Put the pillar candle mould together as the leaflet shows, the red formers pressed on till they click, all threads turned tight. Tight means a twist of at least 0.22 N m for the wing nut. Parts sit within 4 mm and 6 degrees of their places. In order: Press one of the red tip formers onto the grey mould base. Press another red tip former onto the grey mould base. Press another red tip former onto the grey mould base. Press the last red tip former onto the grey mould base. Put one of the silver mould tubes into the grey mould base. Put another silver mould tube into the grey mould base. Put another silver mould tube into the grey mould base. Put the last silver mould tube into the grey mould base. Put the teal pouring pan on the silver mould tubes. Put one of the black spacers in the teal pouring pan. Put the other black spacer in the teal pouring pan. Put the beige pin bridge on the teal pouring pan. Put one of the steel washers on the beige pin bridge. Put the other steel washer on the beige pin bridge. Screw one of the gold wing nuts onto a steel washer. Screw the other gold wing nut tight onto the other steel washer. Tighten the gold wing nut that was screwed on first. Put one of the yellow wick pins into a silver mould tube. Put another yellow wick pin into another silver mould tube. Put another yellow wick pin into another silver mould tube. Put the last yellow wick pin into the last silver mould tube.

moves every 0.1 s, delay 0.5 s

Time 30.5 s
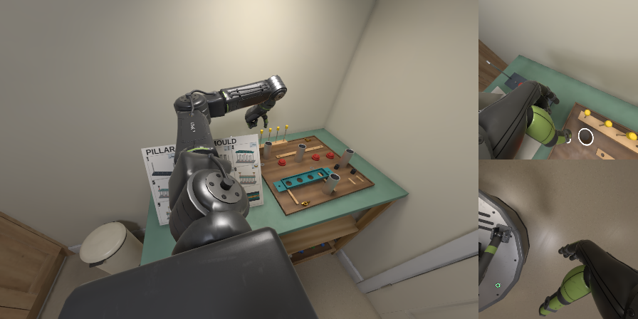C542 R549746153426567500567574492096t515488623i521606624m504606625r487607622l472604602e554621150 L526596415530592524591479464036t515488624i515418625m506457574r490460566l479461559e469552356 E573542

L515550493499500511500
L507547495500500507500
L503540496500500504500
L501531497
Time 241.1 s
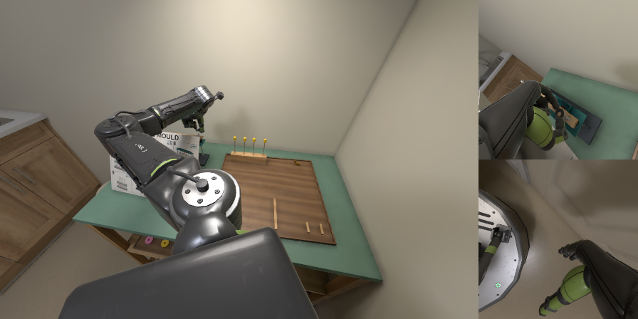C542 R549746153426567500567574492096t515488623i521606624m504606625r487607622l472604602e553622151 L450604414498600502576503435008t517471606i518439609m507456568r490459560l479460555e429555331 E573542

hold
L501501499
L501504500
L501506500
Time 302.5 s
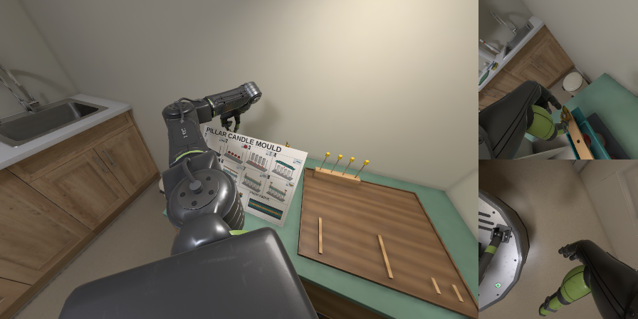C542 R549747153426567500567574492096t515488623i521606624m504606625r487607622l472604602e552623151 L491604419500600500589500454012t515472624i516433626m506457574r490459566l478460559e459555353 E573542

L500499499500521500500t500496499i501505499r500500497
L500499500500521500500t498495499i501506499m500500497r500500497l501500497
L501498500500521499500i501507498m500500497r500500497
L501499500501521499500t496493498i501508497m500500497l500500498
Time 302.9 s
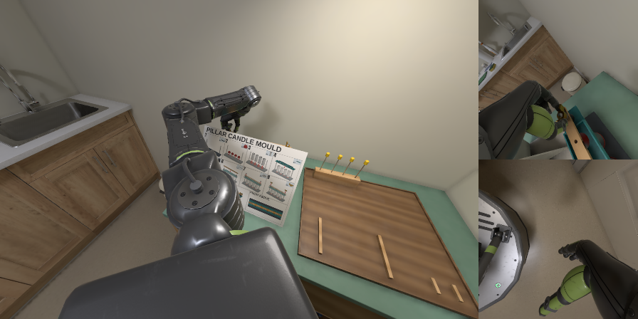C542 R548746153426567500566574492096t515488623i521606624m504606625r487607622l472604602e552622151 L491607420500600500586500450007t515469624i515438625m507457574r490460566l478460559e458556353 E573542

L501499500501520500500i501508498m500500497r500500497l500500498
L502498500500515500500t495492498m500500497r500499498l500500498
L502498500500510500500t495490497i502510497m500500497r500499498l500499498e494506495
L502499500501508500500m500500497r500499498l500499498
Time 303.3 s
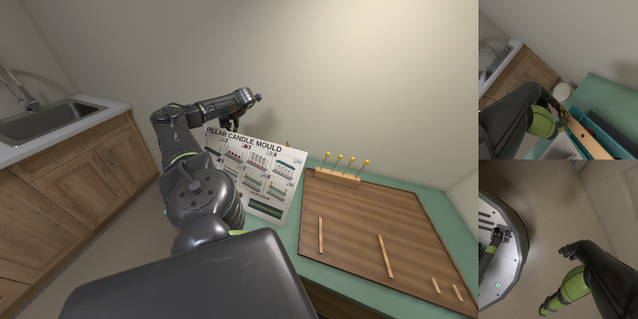C542 R549746153426567500567574492096t515488623i521606624m504606625r487607622l472604602e553622151 L491607419499600500568500426007t520469624i515438626m506457571r490460563l479460557e451558349 E573542

L502499500501508500500t494492498i501508497m500499498
L502498500500508499500t494493498i501508498r499499499l500499499
L502498500500508499500t494491498i502509498m500499499r499499499l500499499
L502498500500507500500i502510497
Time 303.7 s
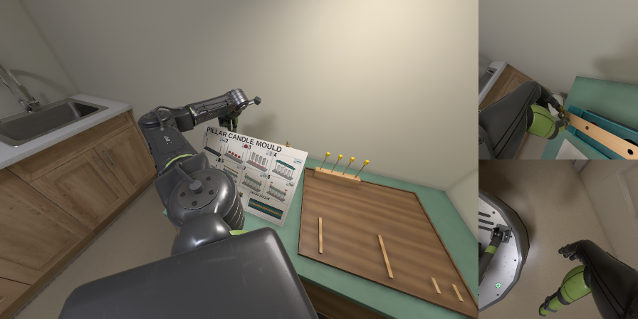C542 R549746153426567500567574492096t515488623i521606624m504606625r487607622l472604602e553622151 L491607420500600500546500411007t522469624i515438626m506456567r490460560l479460554e445558346 E573542

L502498500500507500500m500500499r500499499
L502498500500508500500t493493498i501508498
L503498500501508500500t493495499i501506499m500500501r500499500
L503498499501508499500t493496499i501505499m500500502r500500501l501501501
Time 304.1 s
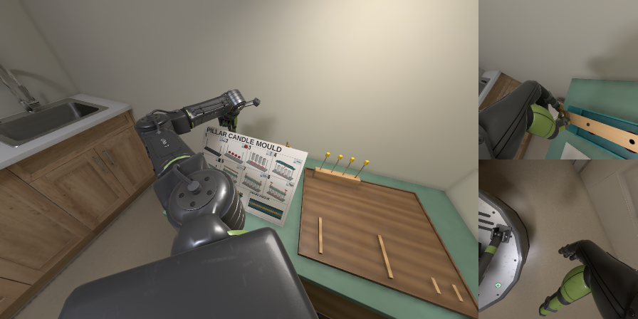C542 R549747153426567500567574492096t515488623i521606624m504606625r487607622l472604602e553623151 L490607420500600500536500407007t522469624i515438625m507456564r490459558l478459552e443560344 E573542

L503499499500509499500i501505499m500501504r500501503l501501502
L503499500500513500500t492497499i500503499m500501504r500501503l501501503
L503498500500517500500m500501504r500501503l500501503
L503498500500516500500t492498500i501502499m500500503r500501503l500501503
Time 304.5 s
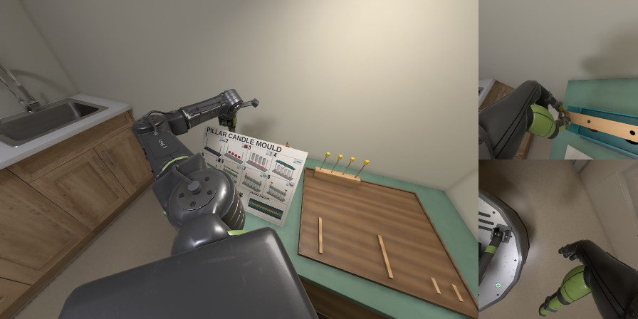C542 R549747153426567500567574492096t515488623i521606624m504606625r487607622l472604602e553623151 L490607420499600500527500404007t523469624i515439625m507455563r490458557l478458551e441560342 E573542

L503499500500511499500m500500503
L503498499500509499500r500500502l501500502
L503498499500508500500m499500502r500500502
L503499500500508500500
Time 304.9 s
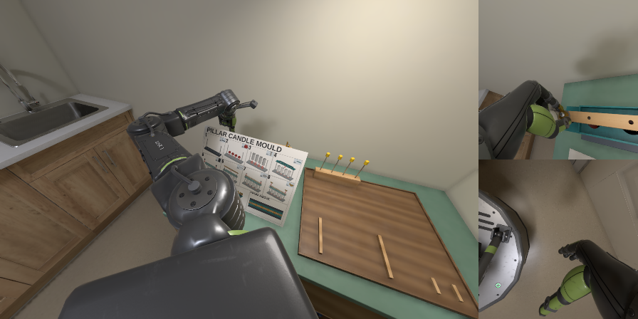C542 R549747153426567500567574492096t515488623i521606624m504606625r487607622l472604602e553623151 L490607420500600500514500401007t523469624i515438626m507456567r490459559l479459554e439561341 E573542

L504498500500508499500
L504498499500508499500m500500501l500500501
L504499499500509500500
L504498500501509500500t490499500r500500501
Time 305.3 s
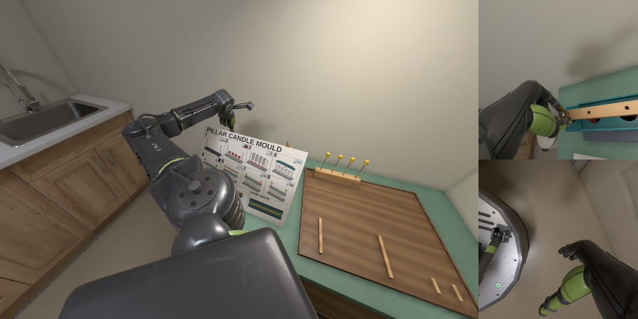C542 R549747153426567500567574492096t515488623i521606624m504606625r487607622l472604602e553623151 L490607420500600500497500400007t525468625i515437626m507457570r490459562l479460557e437561339 E573542

L504498499500509499500
L502499499500500500500
hold
hold
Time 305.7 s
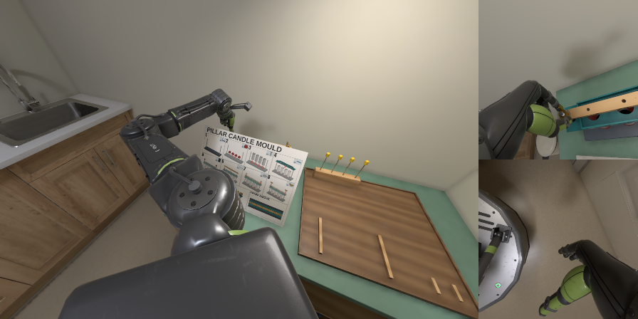C542 R549747153426567500567574492096t515488623i521606624m504606625r487607622l472604602e553623151 L490607420500600500487500401007t525468625i515436626m506457572r490460564l479460558e436561338 E573542

hold
hold
L502499500500499500500t492500500m500500501
L504499500500486500500t492501500i500502500
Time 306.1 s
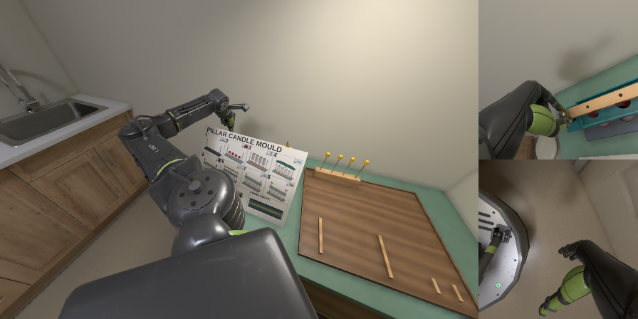C542 R549746153426567500567574492096t515488623i521606624m504606625r487607622l472604602e553623151 L490607420500600500481500402006t526468625i515436626m506457572r490460565l479460558e436561337 E573542

L506498500500473499500t492504500i500497500r500500501l500501501
L505494500500473499500t492507500i500493500m500500501
L504490500500481500500t494508500i500492500m500500501r500500501e511500509
L502486499500490501500t497506499i500494499
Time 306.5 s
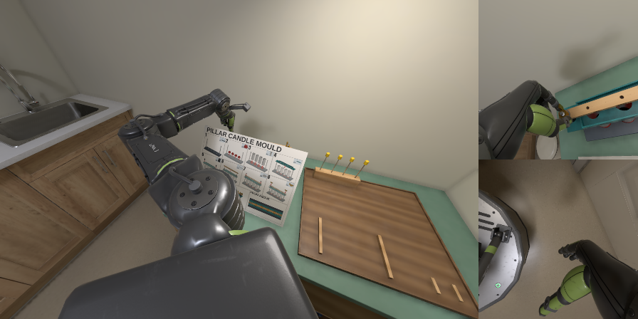C542 R549747153426567500567574492096t515488623i521606624m504606625r487607622l472604602e553623151 L490607420499600500483500401007t525468625i515436626m506457572r490460565l479460558e436561338 E573542

L500485499t499503499
L500490498i500499500
hold
L500498499
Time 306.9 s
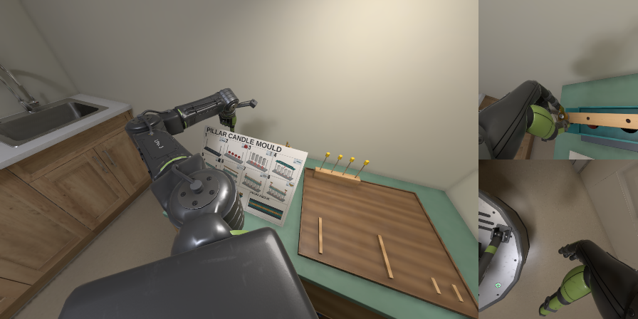C542 R549747153426567500567574492096t515488623i521606624m504606625r487607622l472604602e553623151 L491606420500600500515500401014t517474625i515432626m506457573r490460565l479461559e439559341 E573542

Li500501500
L503498498
L514496493500498499500
L527492488500495499500
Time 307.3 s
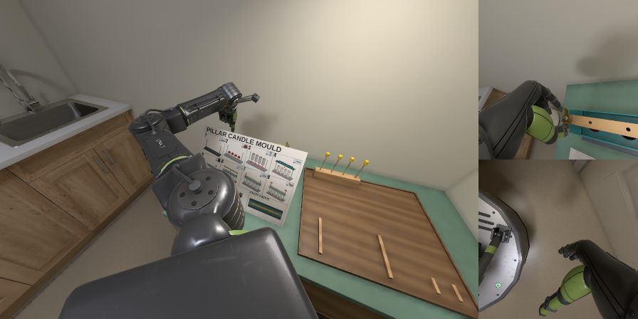C542 R549747153426567500567574492096t515488623i521606624m504606625r487607622l472604602e552623151 L491601420500600500521500402020t515478624i515428625m506457574r490460566l479461559e441559342 E573542

L539490483501493499500
L547490479501492498500
L553491476500490497500
L555493475500488497500
L557496475501487498500
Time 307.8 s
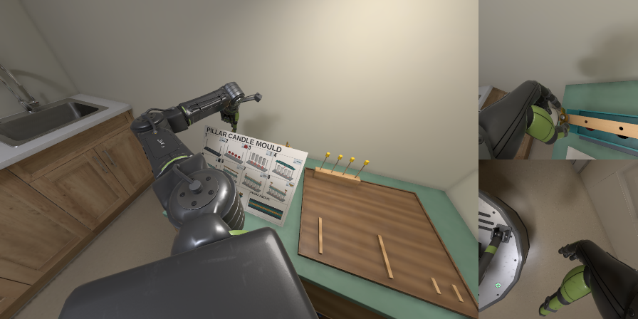C542 R549747153426567500567574492096t515488623i521606624m504606625r487607622l472604602e553623151 L495600418501600500523500403020t515478624i515428625m506457574r490460566l479461559e442559343 E573542

L557499474501487498500
L555501475501489498500
L550502477501490498500
L544504480501492498500
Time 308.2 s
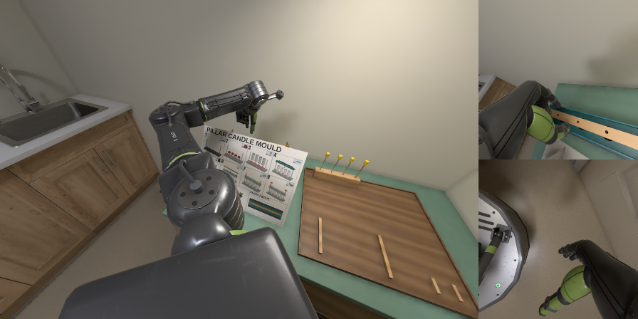C542 R549747153426567500567574492096t515488623i521606624m504606625r487607622l472604602e552623151 L516597409504600501536500407020t515478624i515428625m506457574r490460566l479461559e452556350 E573542

L537505483501493498500
L527507487500495499500e528497501
L518508490e519496500
L509505495500499499500
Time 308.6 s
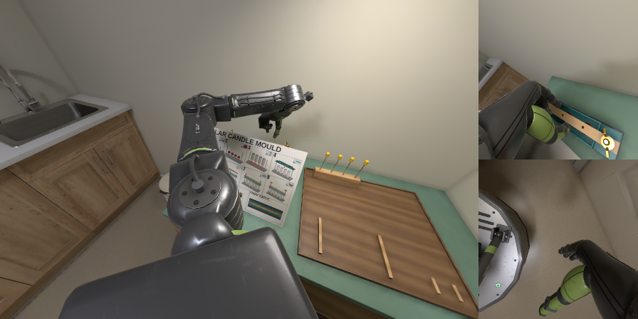C542 R548747153426567500566574492096t515488623i521606624m504606625r487607622l472604602e552623151 L539597399507600504552500414020t515478624i515428625m506457574r490460566l479461559e472553357 E573542

L502501497
hold
hold
hold
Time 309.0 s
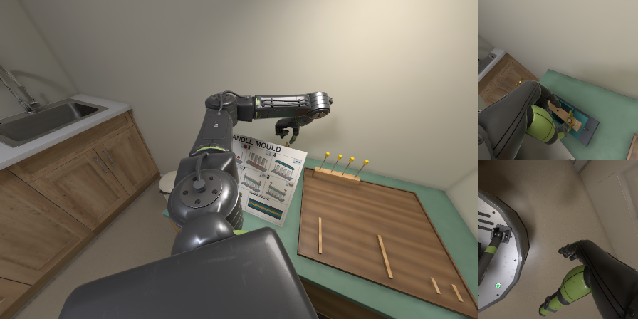C542 R548747153426567500566574492096t515488623i521606624m504606625r487607622l472604602e552623151 L554600393508600506559500419020t515478624i515428625m506457574r490460566l479461559e488552359 E573542

hold
L499498499
L498498499
hold
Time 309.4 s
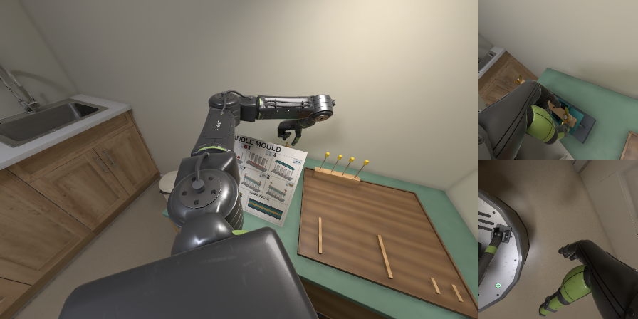C542 R548747153426567500566574492096t515488623i521606624m504606625r487607622l472604602e552623151 L555601392509599506560499420020t515478624i515428625m506457574r490460566l479461559e490551359 E573542

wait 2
L500503499t500490500i500505500
L501508500
L501510500t500496500i500505500
L500509499t500497500i500505500
L500507499i500505500
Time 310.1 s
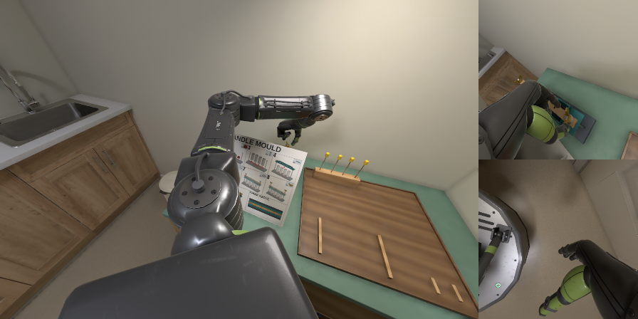C542 R548747153426567500566574492096t515488623i521606624m504606625r487607622l472604602e552623151 L555601392509599506560499420020t515478624i515428625m506457574r490460566l479461559e490551359 E573542

L500504499500502501500i500504499
L499502499498509504500t500493498i501507498m500500498r500500498l500499498
L499500499497516507500i501506498m500500497r500500497l501500497
L500499500497519506500t500495499i500504499m500500497r500500497l501500497
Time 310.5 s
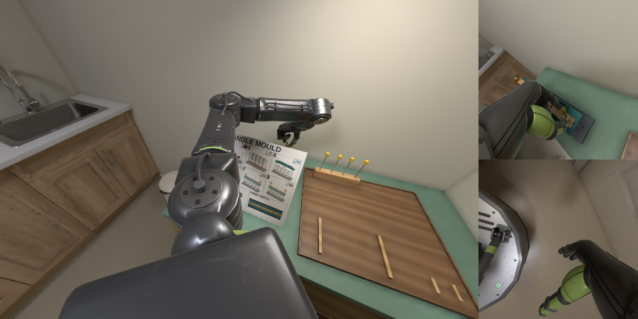C542 R548747153426567500566574492096t515488623i521606624m504606625r487607622l472604602e552623151 L555605393509599506560499420010t515470624i515434626m506457574r490460566l479461559e490552359 E573542

L500499500498520504500t499496499i500503499m500500497r500500497l501500498
L500499500499521502500t498495499i501504499m500500497r500500497l500499498
L500499500500521501500t497494498i501506498m500500497l500499498
L500499500500520500500t497493498i501507498m500500497r500499497l500499498
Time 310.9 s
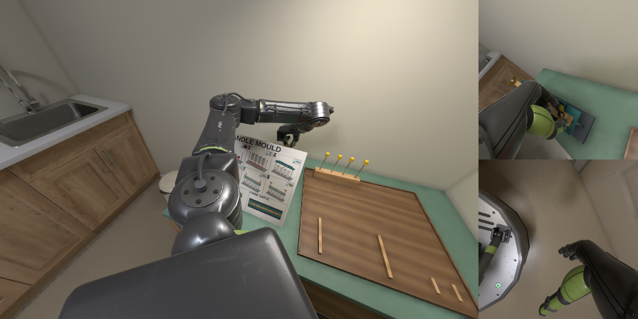C542 R548747153426567500566574492096t515488623i521606624m504606625r487607622l472604602e552623151 L555607393505600503552500415006t516468624i516438625m506457573r490460565l478461558e490552359 E573542

L500499500500520499500t496492498i501508498m500500497l500499498
L500499500500521499500t496491498i501508498m500500497r500499498l500499498
L500499499500521500500r500499498l500499498
L501499499500521500500i501508498m500499498
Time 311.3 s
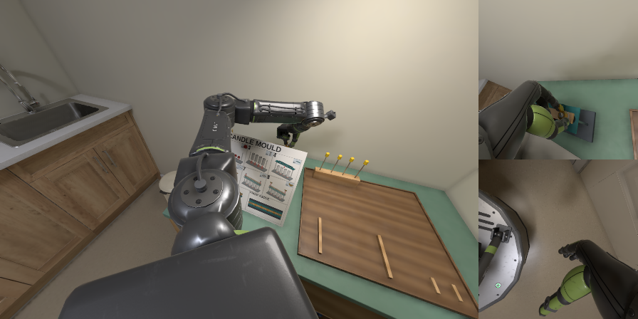C542 R549747154426567500567574492096t515488623i521606624m504606625r487607622l472604602e552623151 L555607393499600500525500403007t519468624i515437625m506457569r490460561l479460555e486553359 E573542

L501499500500521499500t496491497r499499498
L501499500500521499500
L501499499500521500500
L501499499500521500500
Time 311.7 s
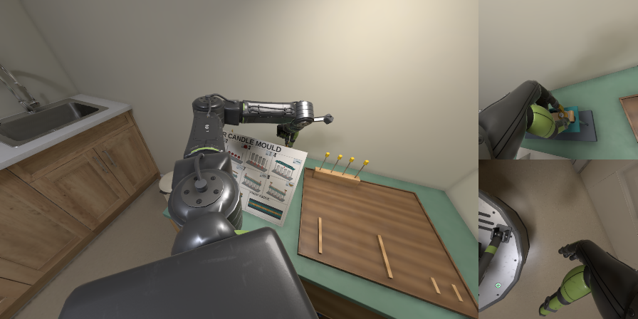C542 R549747153426567500567574492096t515488623i521606624m504606625r487607622l472604602e552623151 L555607393500600500495500400006t520468624i515438625m507457565r490459558l479459552e479553359 E573542

L501499499500521499500
L501498499500521499500
L501498499500521500500
L501499499500521500500
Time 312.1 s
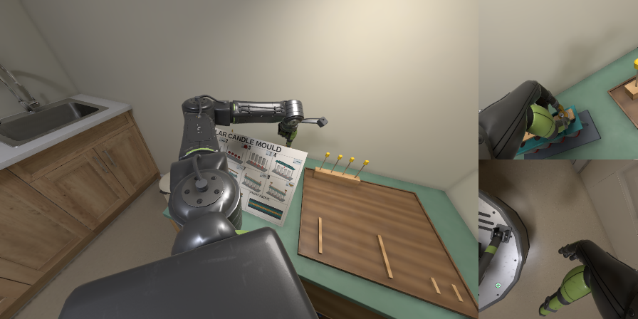C542 R549747153426567500567574492096t515488623i521606624m504606625r487607622l472604602e552623151 L555607393500600500466500406006t521468624i515438625m507456564r490458556l478458551e472554357 E573542

L501499498500521500500
L501498498500521500500
L501498498500521500500e497503499
L501499498500522500500
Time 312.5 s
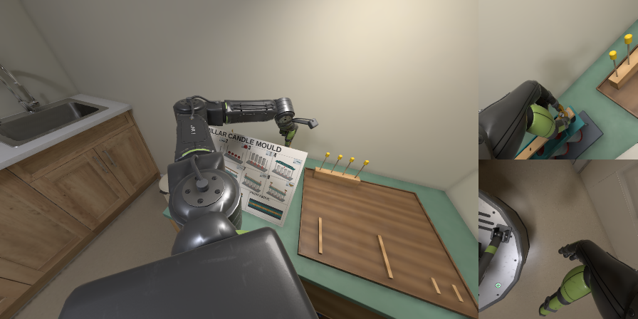C542 R549747153426567500567574492096t515488623i521606624m504606625r487607622l472604602e552623151 L555607393500600500439500420006t522468624i515438625m507456564r490458556l478458551e466554356 E573542

L501498498500521500500
L501498498500516500500
L501498497500511500500
L501498497500508500500
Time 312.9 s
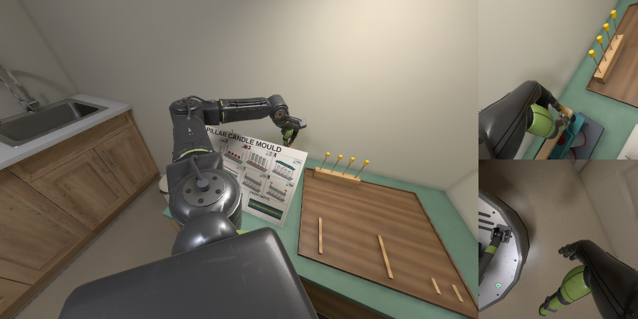C542 R549747153426567500567574492096t515488623i521606624m504606625r487607622l472604602e552623151 L555607393500600500419500442006t522468624i515437625m507456564r490458556l478458551e464554355 E573542

L501498497500508500500
L500498497500508500500
L500498497500509500500
L501498497500514500500
